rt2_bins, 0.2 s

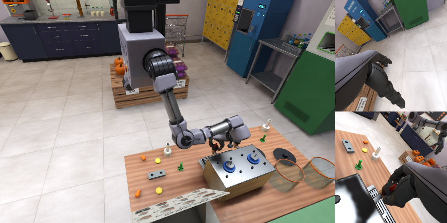R 359 -352 200, 0 0 -100, -45 89 0, 36, tips 15 21 125, 23 71 126, 5 72 125, -11 40 66, -27 38 59. L 340 340 292, 0 0 -100, -87 -50 0, 96, tips 15 12 123, 26 -105 124, 5 -106 125, -16 -106 122, -40 -102 103. Base. Camera -174 -871 1038, 28 72 -64, 94 -34 3

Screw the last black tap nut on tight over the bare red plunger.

0 128 128 128 128 128 85 202 129 126 128 128 128 128 128 127 128 128 128 128 128 128 128 128 128 128 128 128 128 0 128 128 128 128 128 128 128 128 128 128 128 128 128 128 128 128 128 128
